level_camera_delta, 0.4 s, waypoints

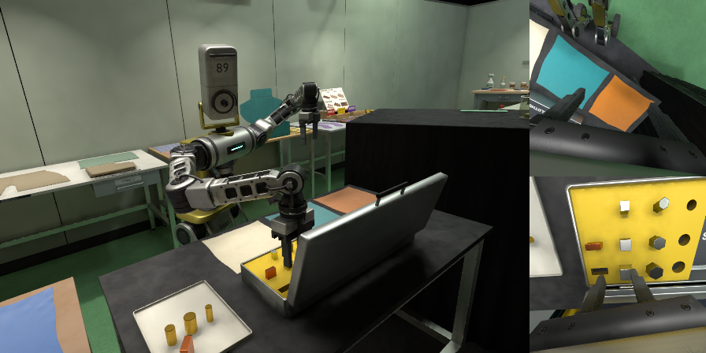R 50 440 680, 0 100 0, 69 0 72, 43. L 180 275 1342, 0 100 0, 53 0 85, 110. Base. Camera 557, -2 31 95, 100 6 0

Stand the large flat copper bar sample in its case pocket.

R428502462500480501505 L500500501 B500500500
